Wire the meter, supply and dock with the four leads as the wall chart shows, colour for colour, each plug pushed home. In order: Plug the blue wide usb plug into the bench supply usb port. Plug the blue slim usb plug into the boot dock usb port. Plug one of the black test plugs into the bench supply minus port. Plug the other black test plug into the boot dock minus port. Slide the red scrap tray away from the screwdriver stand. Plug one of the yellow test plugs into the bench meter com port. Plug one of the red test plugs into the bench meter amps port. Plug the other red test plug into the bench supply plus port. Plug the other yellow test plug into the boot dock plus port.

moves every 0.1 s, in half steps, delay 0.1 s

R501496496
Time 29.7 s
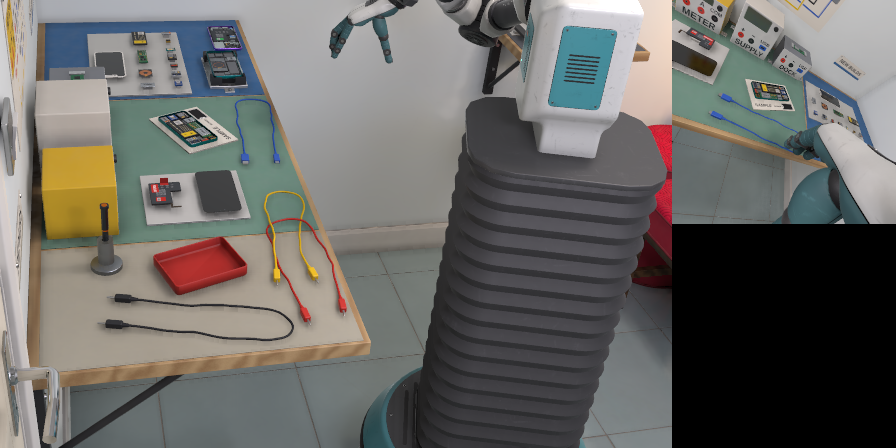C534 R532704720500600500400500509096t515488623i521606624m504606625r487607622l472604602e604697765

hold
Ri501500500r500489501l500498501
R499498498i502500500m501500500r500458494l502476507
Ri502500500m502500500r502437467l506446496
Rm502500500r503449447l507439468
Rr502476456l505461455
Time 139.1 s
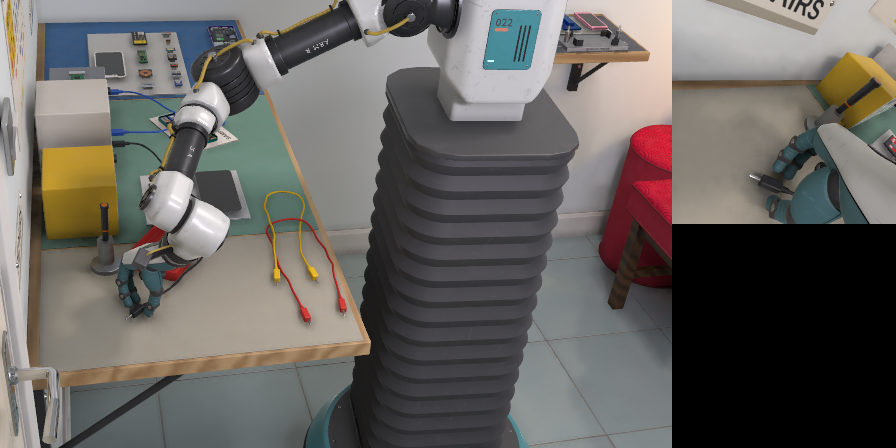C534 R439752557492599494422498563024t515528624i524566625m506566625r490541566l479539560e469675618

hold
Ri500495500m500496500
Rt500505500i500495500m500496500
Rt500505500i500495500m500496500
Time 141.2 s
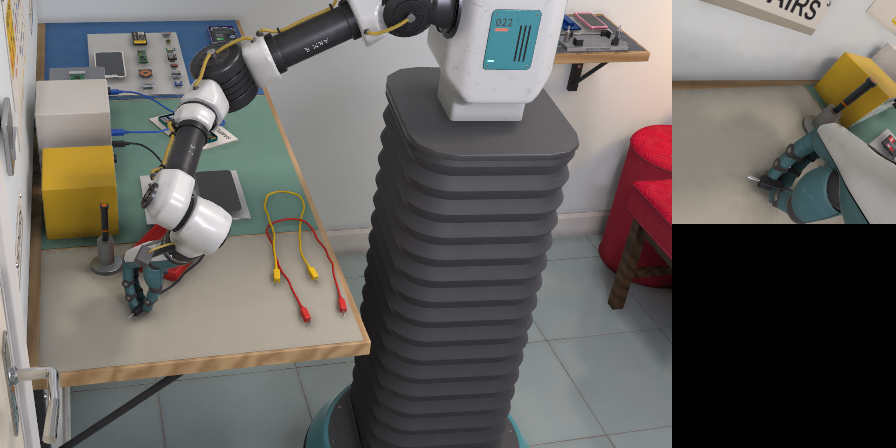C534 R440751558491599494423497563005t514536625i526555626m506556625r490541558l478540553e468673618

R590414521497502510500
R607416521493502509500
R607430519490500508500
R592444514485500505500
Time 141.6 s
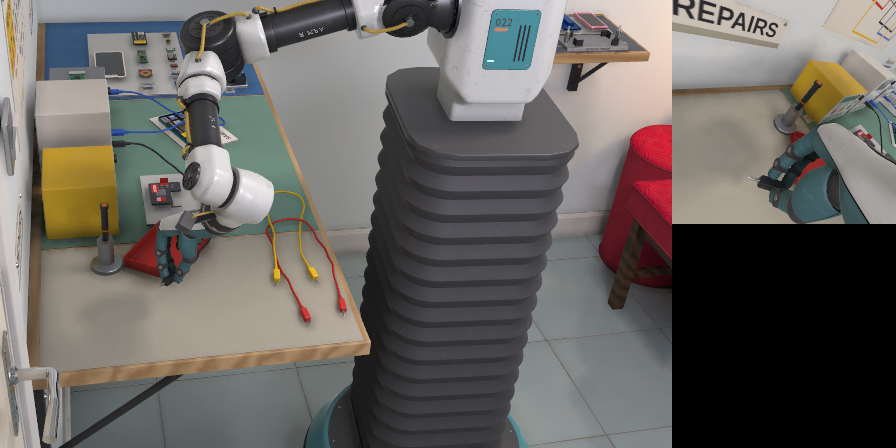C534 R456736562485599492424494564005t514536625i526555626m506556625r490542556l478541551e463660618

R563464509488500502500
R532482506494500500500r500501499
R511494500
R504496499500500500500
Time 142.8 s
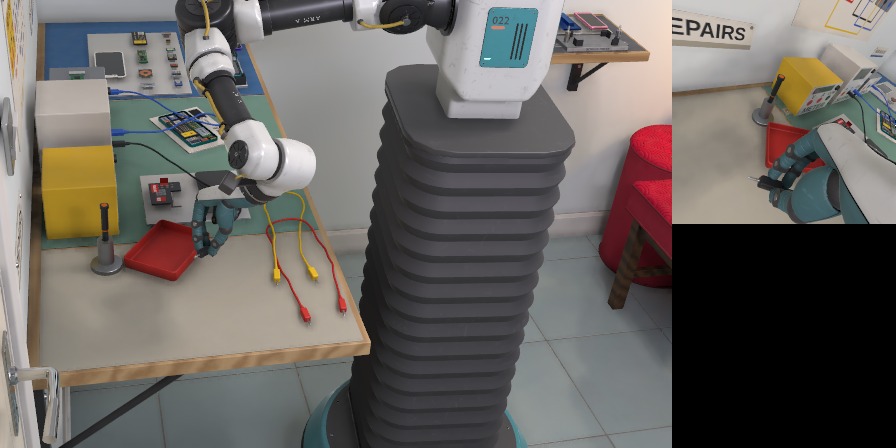C534 R465728571482597485425496566005t514536625i526555626m506556625r490543555l478541551e460652623

B458492472
B453491468
B448491465
B444490462
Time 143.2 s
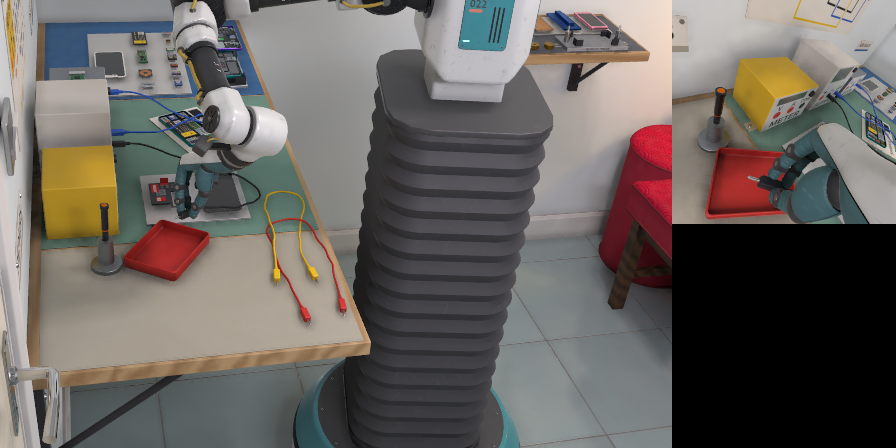C534 R453728600481597486431496572005t514536625i526555626m506556625r490543555l478541551e454652649

B442490460
B441489460
B439489459
B441489460
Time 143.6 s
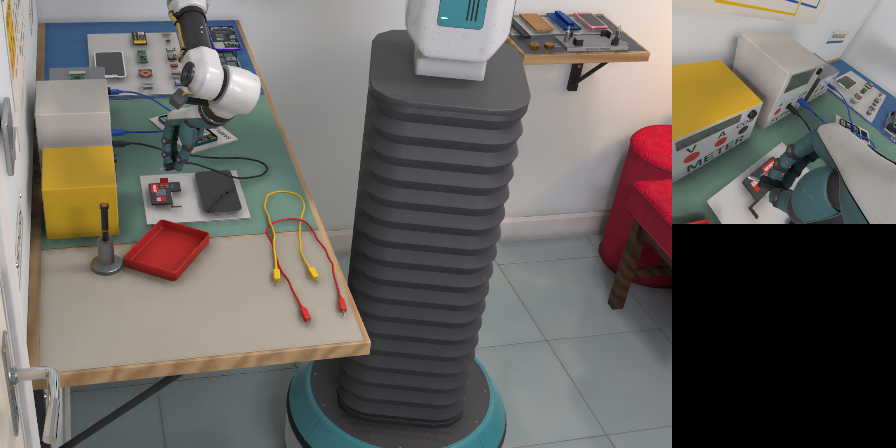C534 R442728640479597489440496580005t514536625i526555626m506556625r490543555l478541551e448653688

B443490461
B445490463
B449491465
B454492469
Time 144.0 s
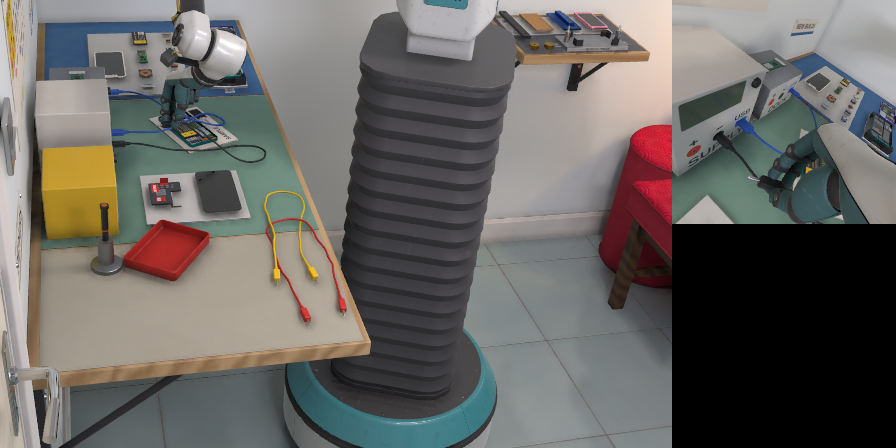C534 R436728680478597491450497586005t514536625i526555626m506556625r490543555l478541551e447653728

B460492472
B466493477
B473495482
B481497488
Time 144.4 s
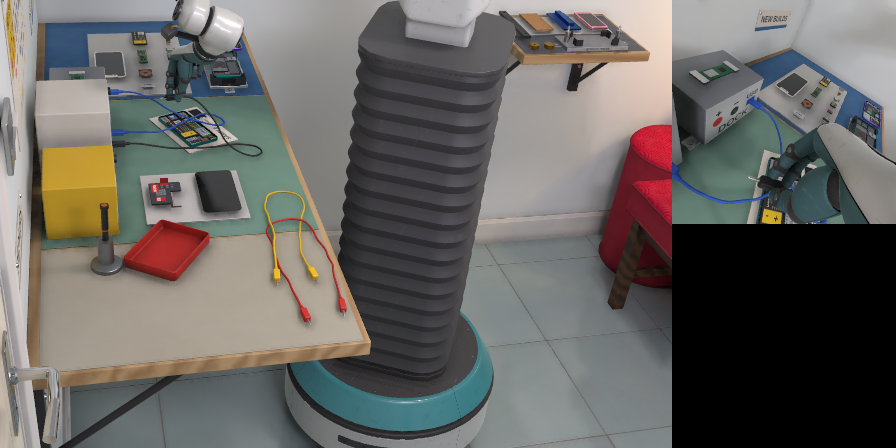C534 R434728708477597493456497590005t514536625i526555626m506556625r490543555l478541551e449653756

B489498492
hold
hold
hold
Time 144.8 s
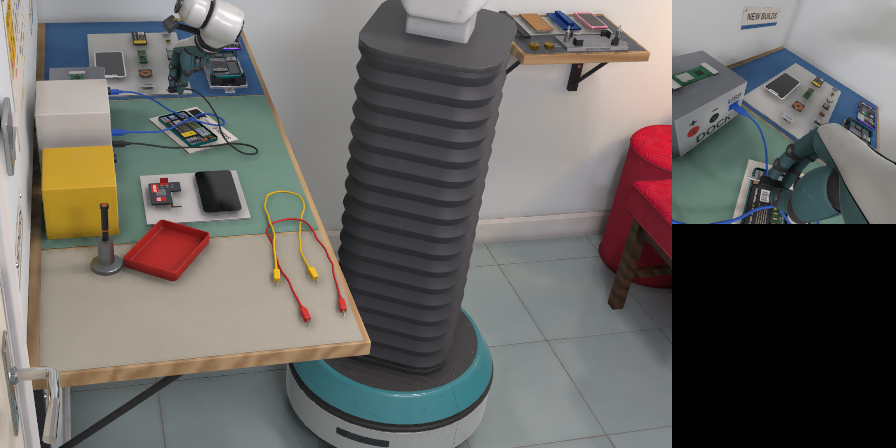C534 R434728715477597493458497591005t514536625i526555626m506556625r490543555l478541551e451653765

R501500497
hold
hold
hold
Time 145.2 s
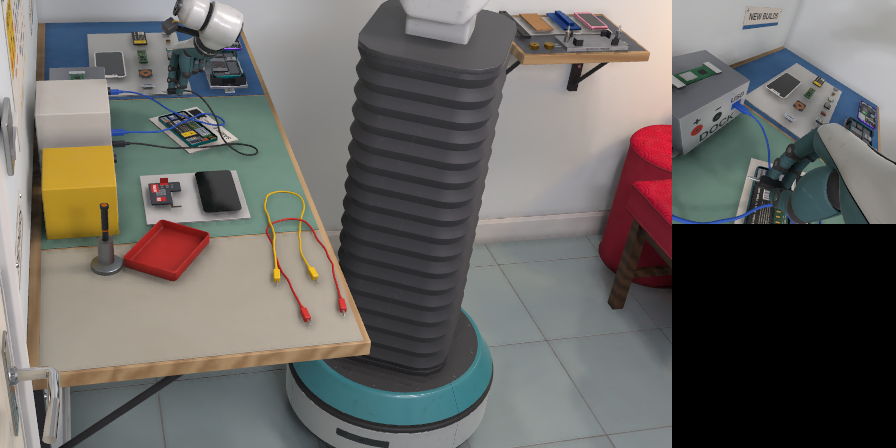C534 R434728714477597493458496591005t514536625i526555626m506556625r490543555l478541551e451653765

hold
hold
R482506509501506504500
R460518519500510506500
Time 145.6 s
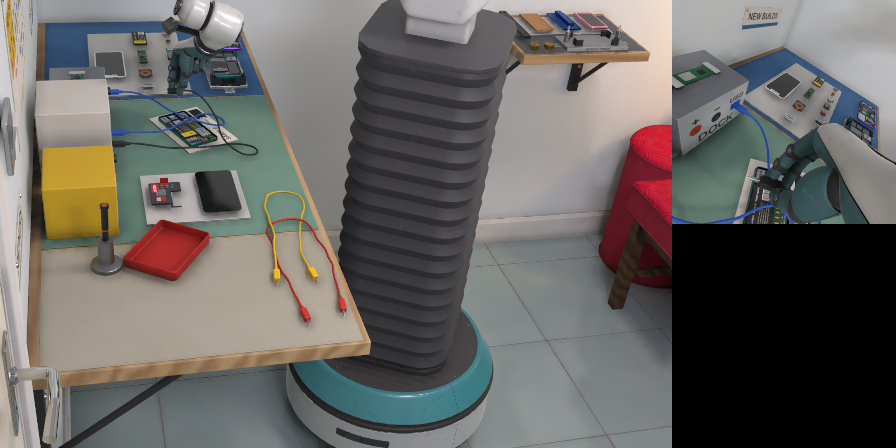C534 R434728714477597493458496591005t514536625i526555626m506556625r490543555l478541551e451653765

R437530531498516511500
R423538534495520515500
R418544532490522514500
R423546523490518512500
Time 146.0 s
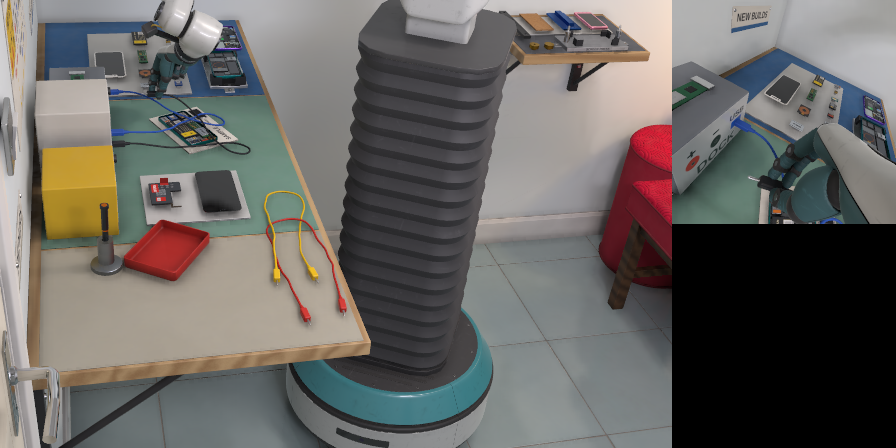C534 R420735720469595494470496595005t514536625i526555626m506556625r490543555l478541551e451653766

R445536511491510510500
R466524500
R486510497
R497502497
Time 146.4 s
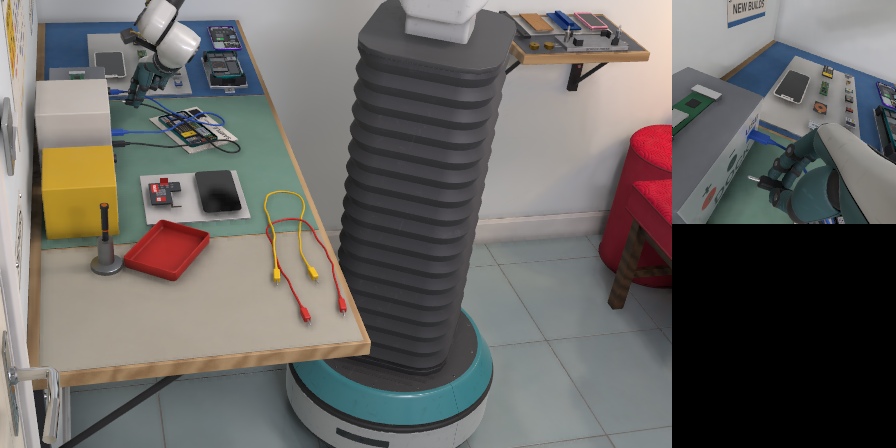C534 R409742722464593492476499597005t514536625i526555626m506556625r490543555l478541551e453661767

hold
hold
hold
R496496499501508491500
R487494500501514480500
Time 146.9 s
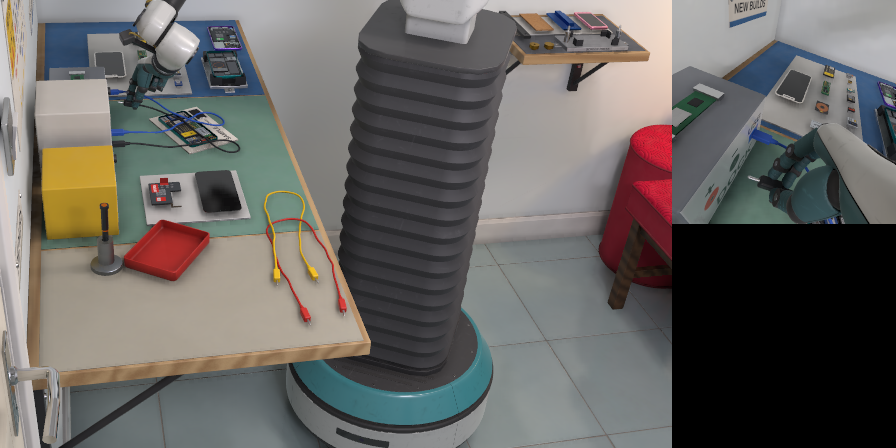C534 R409743722464593492476499597005t514536625i526555626m506556625r490543555l478541551e454663767

R483492500502516476500
R485490499504516475500
R486490497504516475500
R487492494503516478500
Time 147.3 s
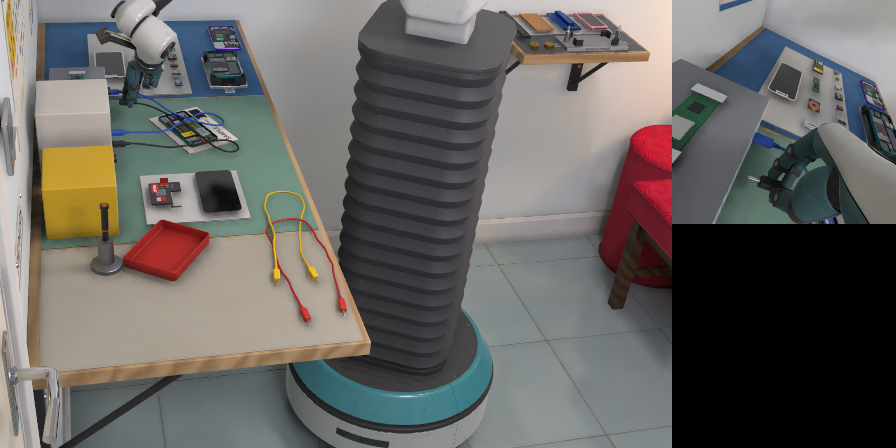C534 R406742722479598497487500599005t514536625i526555626m506556625r490543555l478541551e454667764

R490494495502510487500
R492496496
R493496498
R493496498500500500500
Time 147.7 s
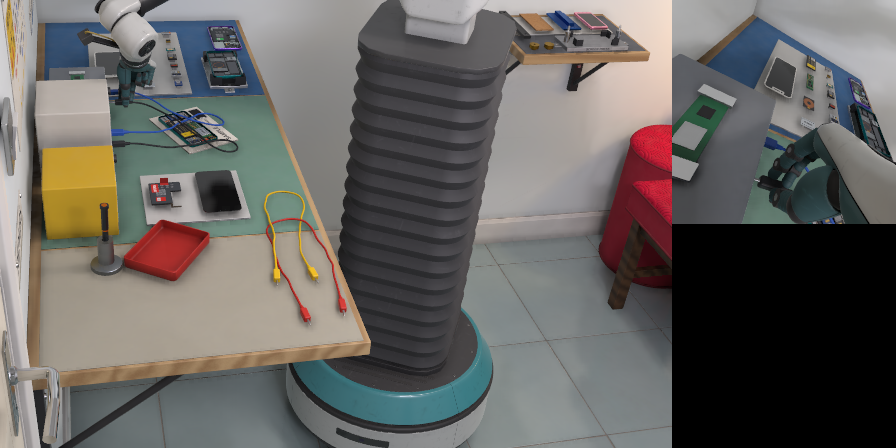C534 R404741722488599499493500600005t514536625i526555626m506556625r490543555l478541551e455671759

R493496498
R493496498
R495496498
R496496495
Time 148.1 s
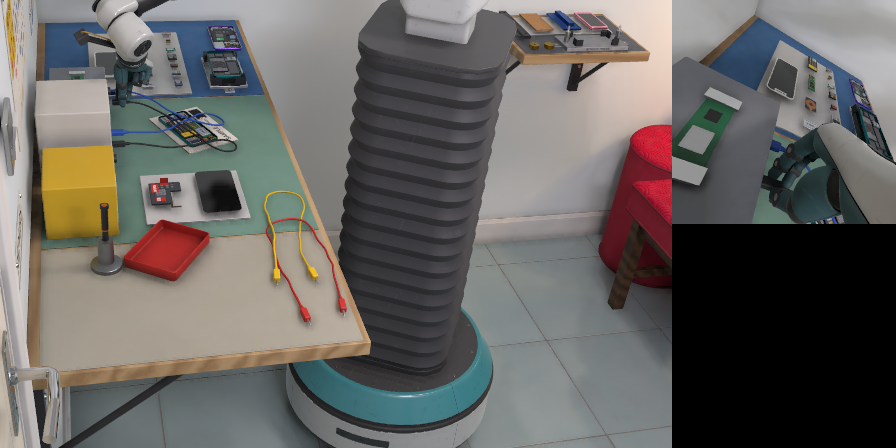C534 R402741721488599499494500600005t514536625i526555626m506556625r490543555l478541551e455672758

hold
hold
hold
R494494496
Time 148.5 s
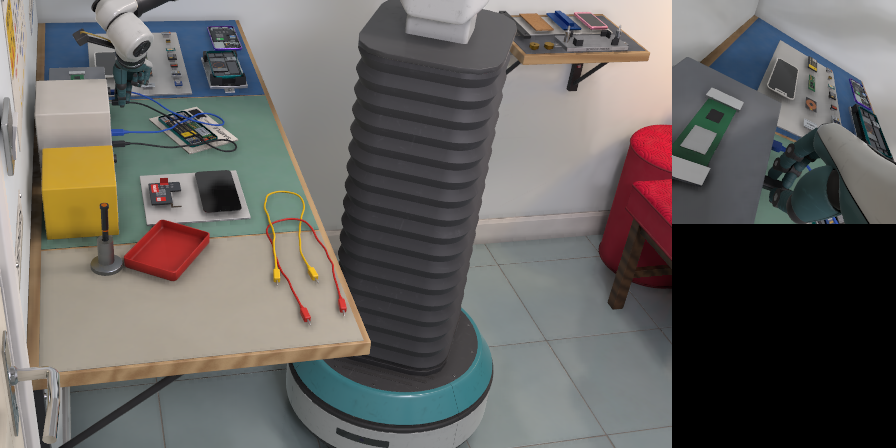C534 R402741721488599499494500600005t514536625i526555626m506556625r490543555l478541551e455673757

R489494493
R487494492
R488496491
R488496491
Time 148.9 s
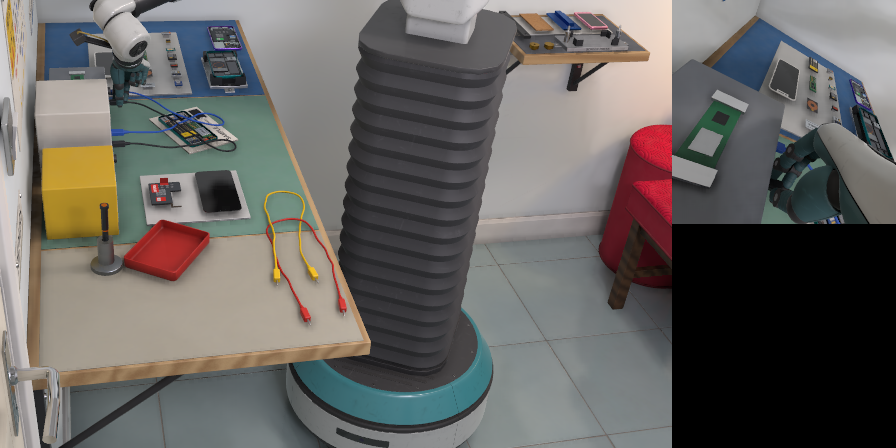C534 R401741721489599499494500600005t514536625i526555626m506556625r490543555l478541551e455674756

R487496492
R484494491
R483494489
hold
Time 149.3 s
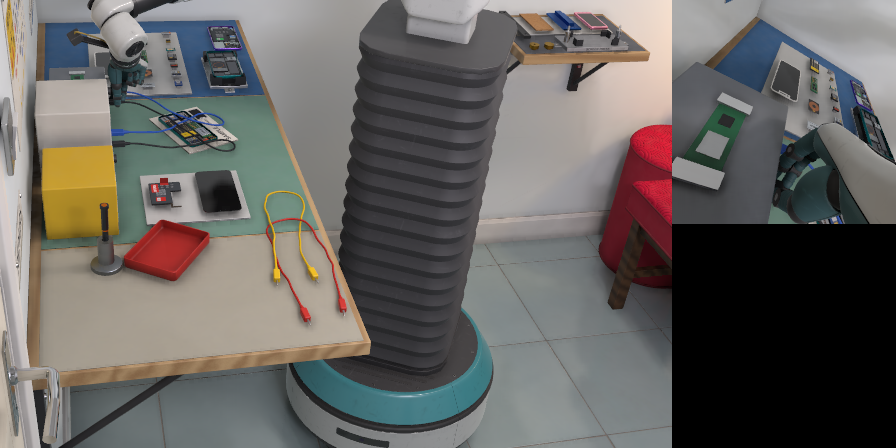C534 R399741720489599500494500600005t513536625i526556626m505556625r490543555l478541551e455674754

hold
R496496495
R501496497
R506496500
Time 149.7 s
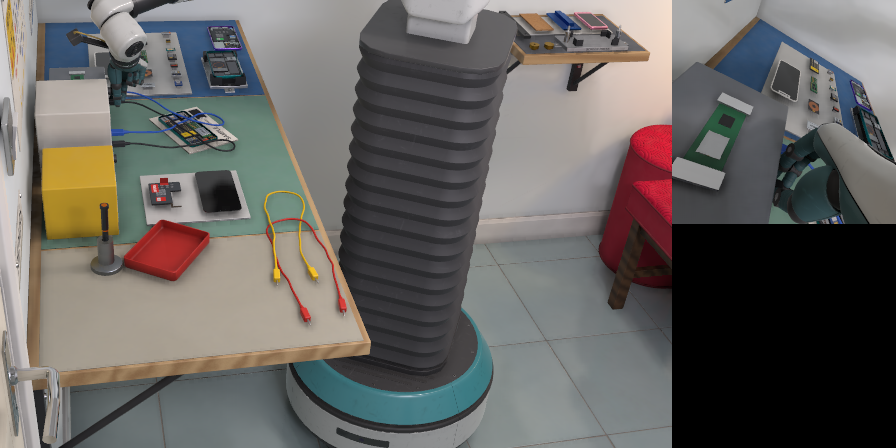C534 R399741720489599499494500600005t513537625i526556626m505556625r490543555l478541551e456675754

R509496501
R509496501
R508496499
hold
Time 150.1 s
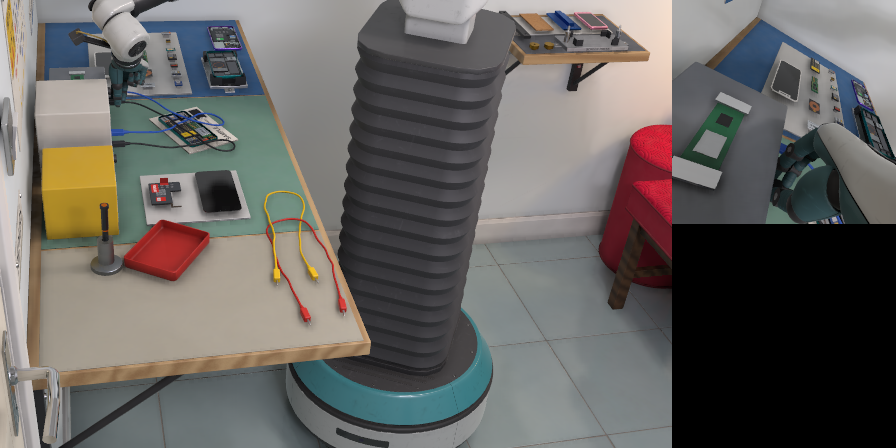C534 R400741721488599499493500600005t515536625i526556626m506556625r490543555l478541551e455673756

hold
R504496499t503523491i495487495m500491496r500500501l500500501
R502496499t501511495i498496497m500498498r500498503l501499503
Rt500497499i499506499m500507500r500498506l501498507
Rt500491500i501511500m500510501r500498509l500499505
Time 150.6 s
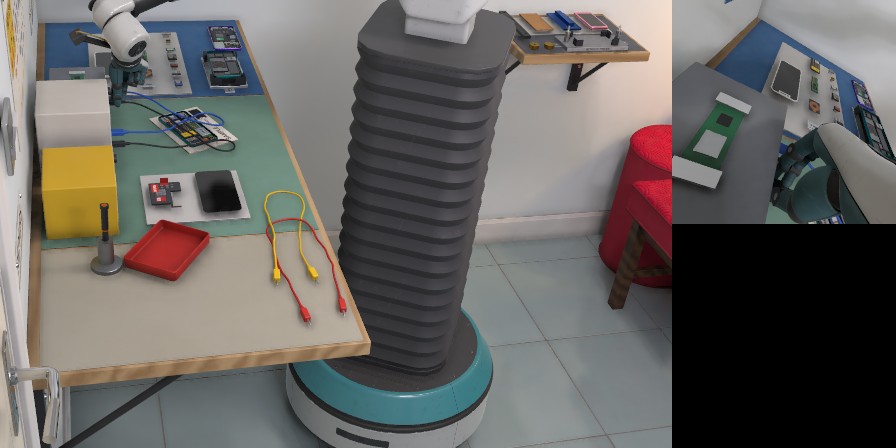C534 R400741721488599499493500600005t515536625i525557626m506557625r490542557l478541552e455673756

R503496501t500490500i500509499m500510501l500499503
R503494503i499506500m500505501l500500502
R510482503t500494500i498505500m500504500
R518462502500498500500t500497500i499503500l500500502
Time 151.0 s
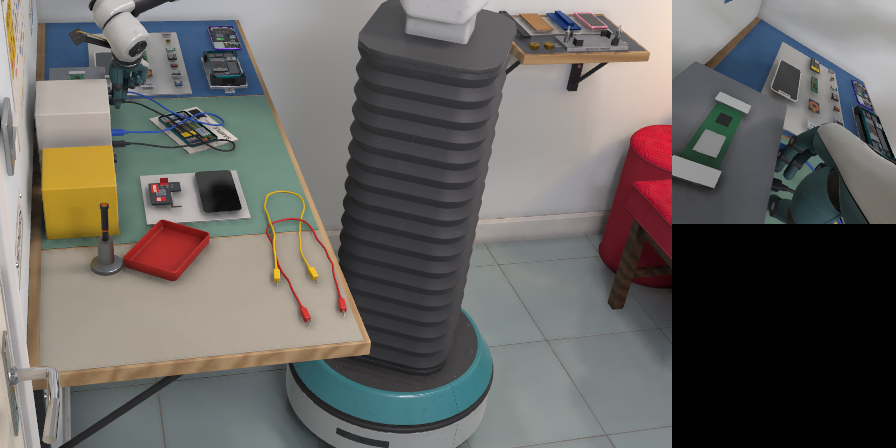C534 R400741721488599499493500600025t515527624i525566625m506567625r490540565l478539557e455673756

R532438506502494499500
R543422506504492499500l501500501
R528422501503492501500
R504434494
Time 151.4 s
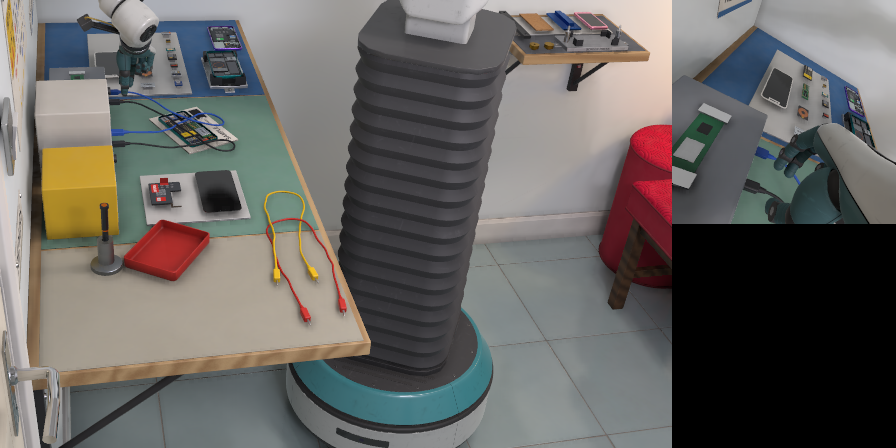C534 R405731722488599500490499600030t515524624i524569625m506569625r490540566l478539559e452662762

R493460492499498503500
hold
hold
R503496501
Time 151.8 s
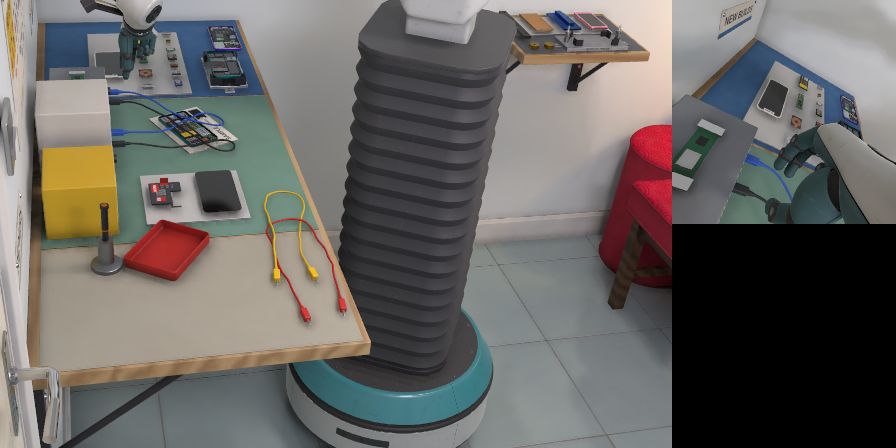C534 R405723721486599499488499599030t515524624i524569625m506569625r490540566l479539559e450654762

hold
hold
B501502499
B505506498
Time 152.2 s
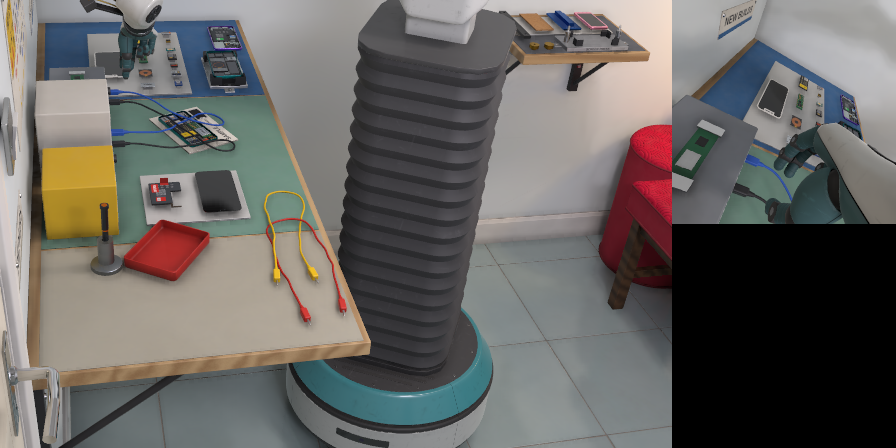C534 R405723721486599499488499599030t515524624i524569625m506569625r490540566l479539559e450654762

B510513496
B516520494
B521527492
B526534491
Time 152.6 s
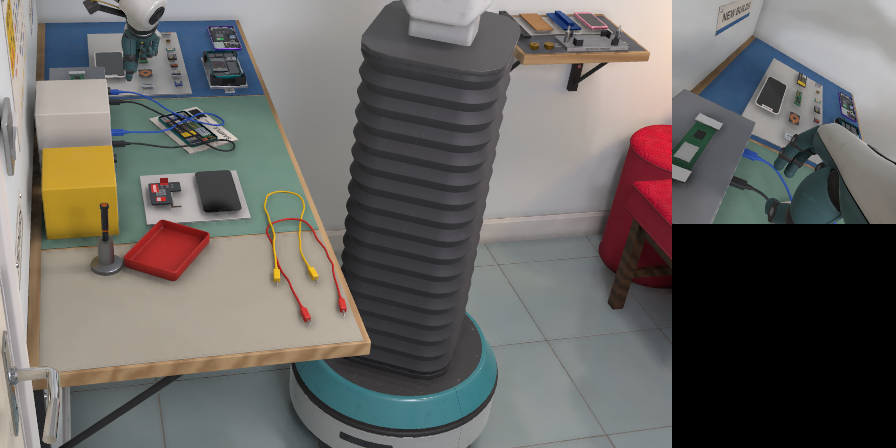C534 R408723718486599499489499599030t515524624i524569625m506569625r490540566l479539559e454654759

B530540489
B534544487
B537548485
B540551485
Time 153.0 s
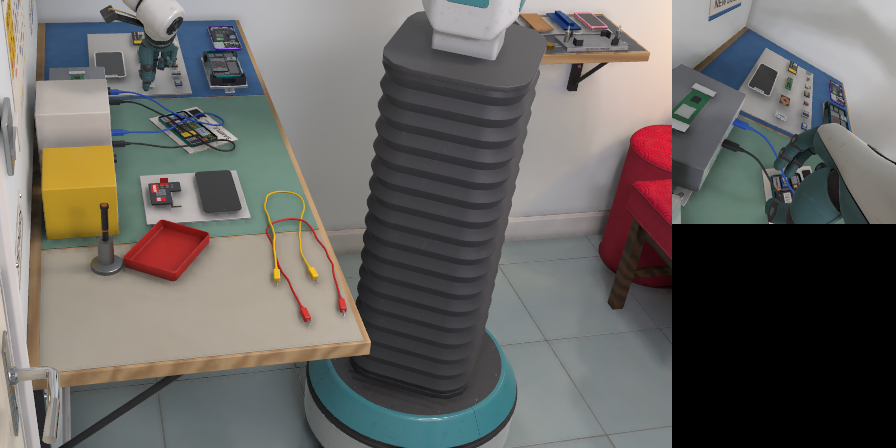C534 R420722706486599500492499600030t515524624i524569625m506569625r490540566l479539559e467654746

B542554484
B543556483
B544557483
B545557483
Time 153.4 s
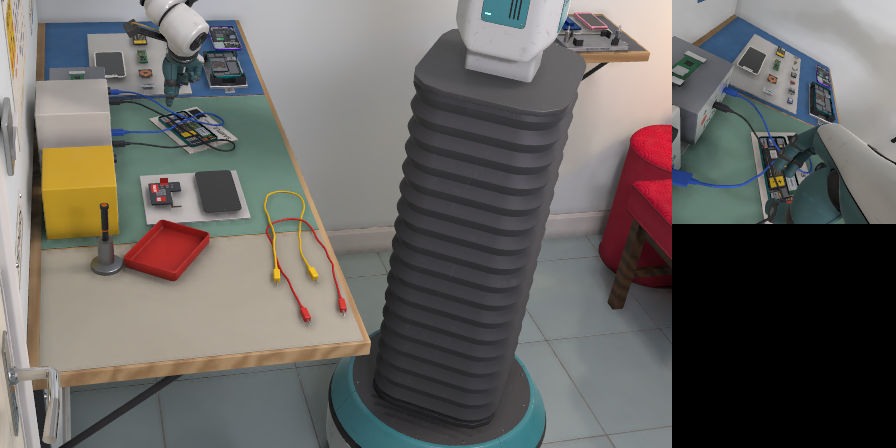C534 R435723690486599500497499600030t515524624i524569625m506569625r490540566l479539559e484654728

B544556484
B542554484
B540552485
B537547486
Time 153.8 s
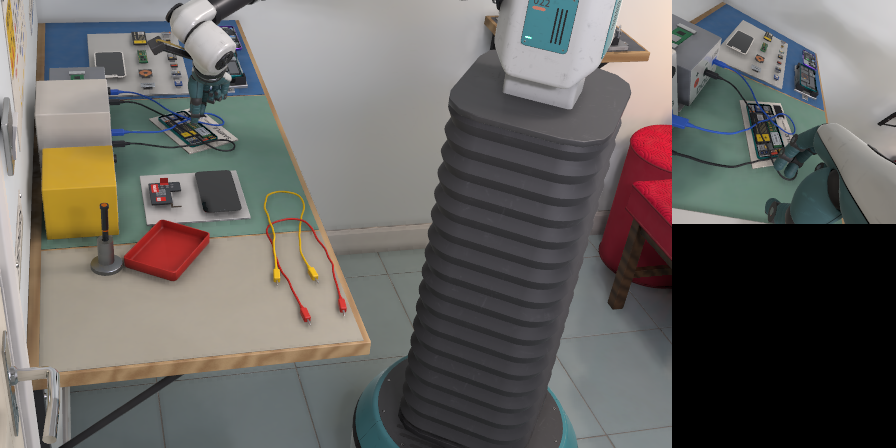C534 R450723672486599501502499600030t515524624i524569625m506569625r490540566l479539559e501654707

B534544487
B529538488
B525533490
B521527492
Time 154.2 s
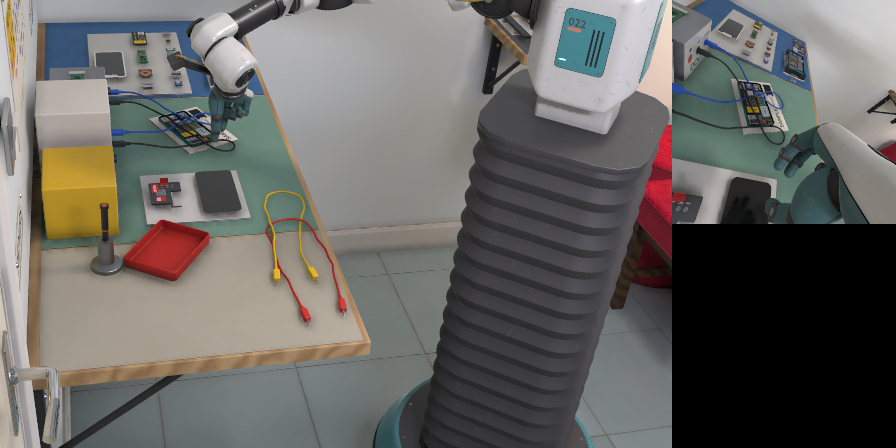C534 R462723657486599502506499600030t515524624i524569625m506569625r490540566l479539559e513654691

B516520494
B510513496
B505506498
hold
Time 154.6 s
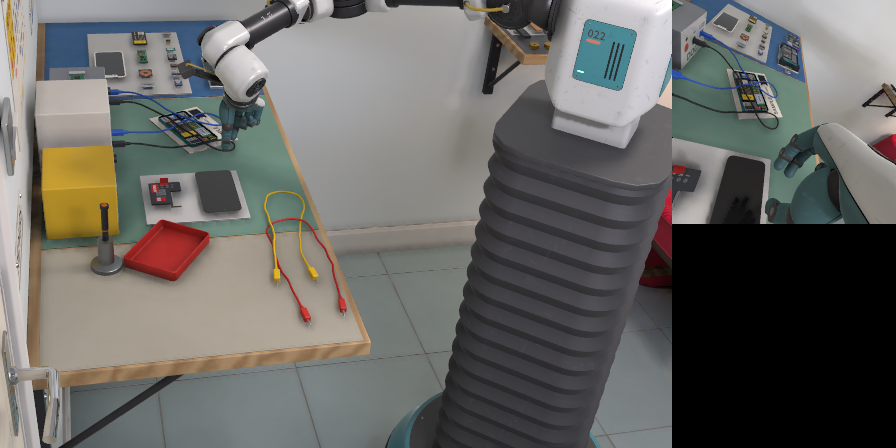C534 R467723650486599502508499600030t515524624i524569625m506569625r490540566l479539559e519654682

hold
hold
hold
hold
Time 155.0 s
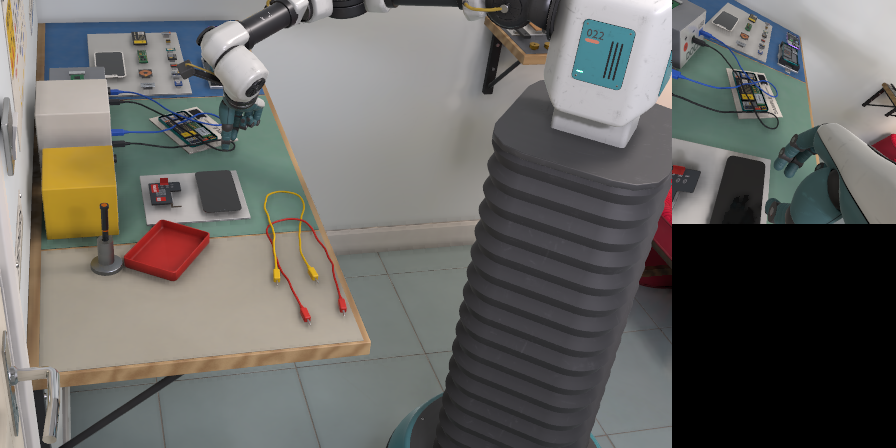C534 R466723651486599502508499600030t515524624i524569625m506569625r490540566l479539559e519654682

hold
hold
hold
hold
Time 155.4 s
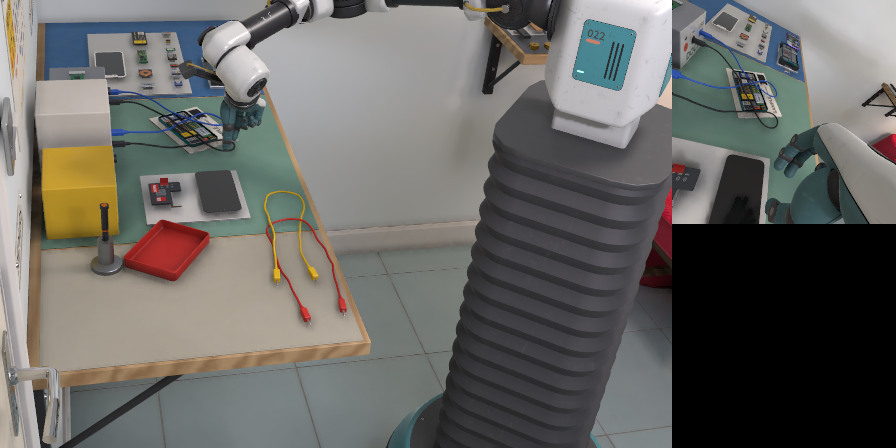C534 R467722650486599502508499600030t515524624i524569625m506569625r490540566l479539559e519654682

hold
R503498497498500501500
R502502493496500501500
R498506490495500504500
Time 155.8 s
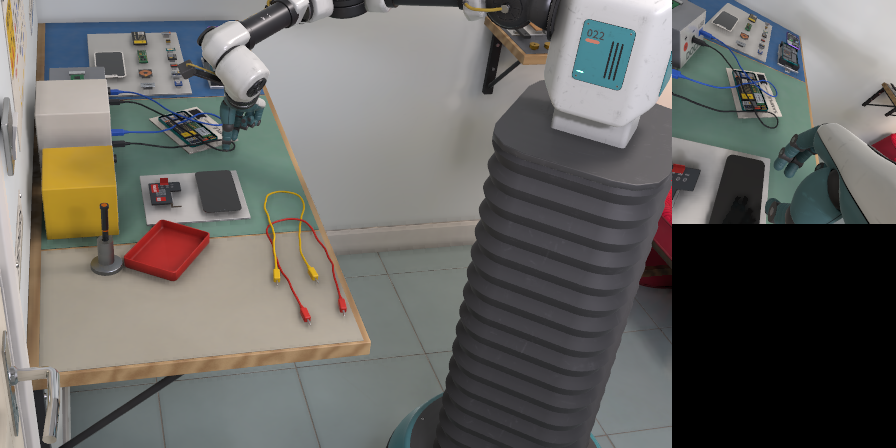C534 R467723650486599502508499600030t515524624i524569625m506569625r490540566l479539559e519654682

R496510489491500505500
R495512485489500506500
R493514481488500507500
R491518476484500508500
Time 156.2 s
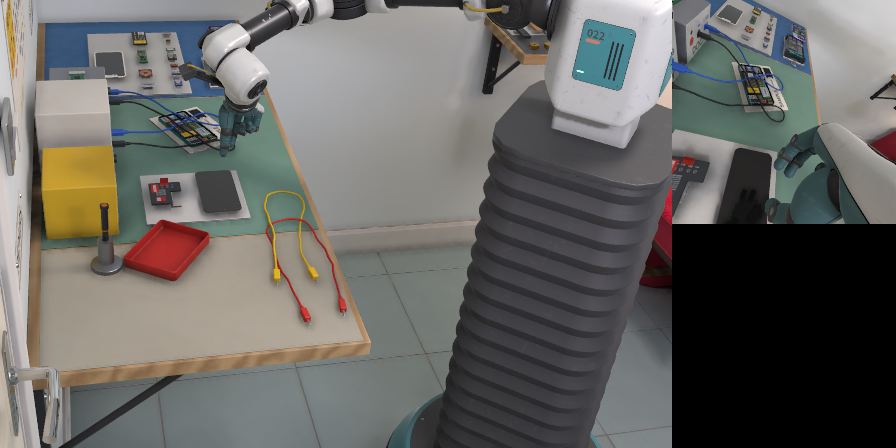C534 R466725648483599496508505600030t515524624i524569625m506569625r490540566l479539559e520655682

R491522474482500509500
R491524469478500510500
R490524465476500511500
R488524462474502511500
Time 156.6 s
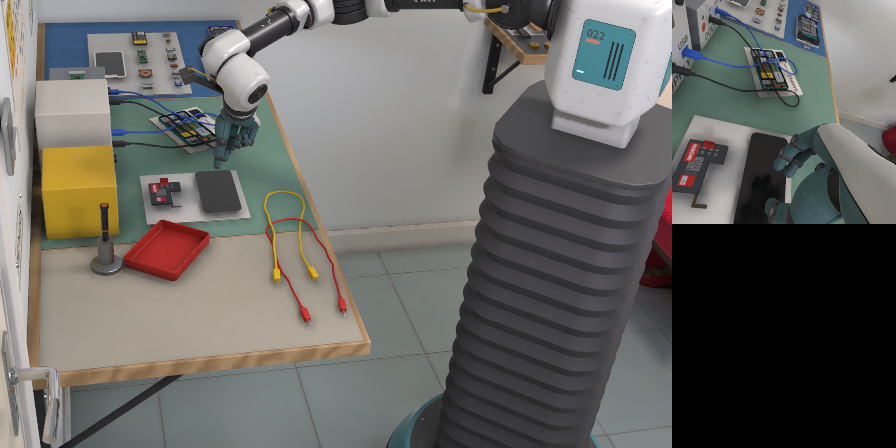C534 R463730642478596484507518598030t515524624i524569625m506569625r490540566l479539559e520657682

R487524458472504512500
R486524454469504513500
R484522450466504512500
R485522448464506513500
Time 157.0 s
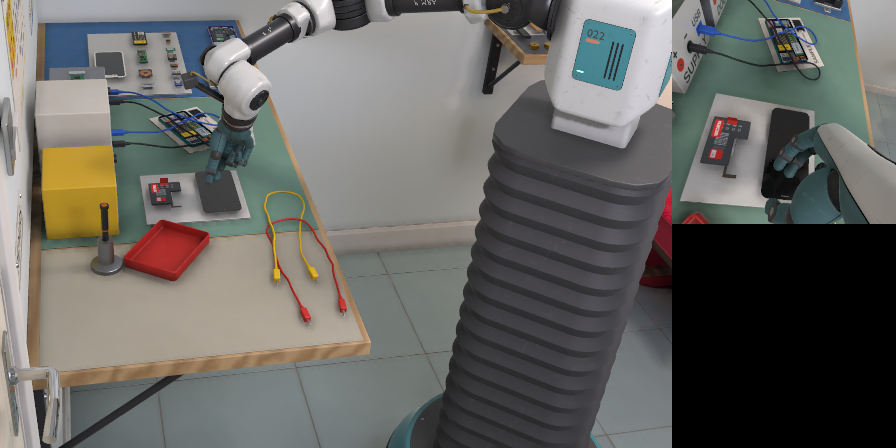C534 R460735633470589467507536593030t515524624i524569625m506569625r490540566l479539559e521660682

R485518446462508514500
R484516444459510515500
R484512444457510516500
R484506444457512516500
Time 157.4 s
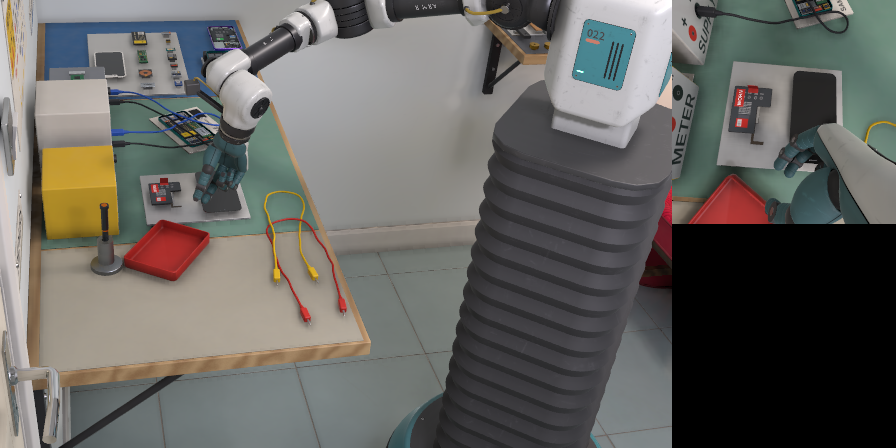C534 R456739622460575447507560580030t515524624i524569625m506569625r490540566l479539559e523664683

R482500445454514514500
R483496447452516515500
R482492449450516516500
R481486454448518515500
